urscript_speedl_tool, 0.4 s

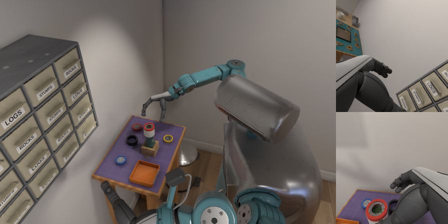R -75 767 881, -32 73 -61, -89 0 46, 80, tips 15 -1 125, 22 94 126, 4 94 125. L -145 416 215, -82 15 55, 51 -21 83, 96, tips 15 12 123, 21 -106 124, 4 -106 125. Base. Camera 971, 0 64 77, 100 0 0

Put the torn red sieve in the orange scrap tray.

speedl(in_tool([0.000, 0.000, 0.000, 0.00, 0.00, 0.00]), a=5) # right
rq_move(70) # right
set_thumb([0.000, -0.026, -0.005]) # right
set_index([-0.015, 0.027, -0.005]) # right
set_middle([0.006, -0.125, -0.105]) # right
speedl(in_tool([0.000, 0.000, 0.000, 0.00, 0.00, 0.00]), a=5) # left
rq_move(0) # left
set_thumb([0.000, 0.000, 0.000]) # left
set_index([0.000, 0.000, 0.000]) # left
set_middle([0.000, 0.000, 0.000]) # left
set_base([0.000, 0.000, 0.000])
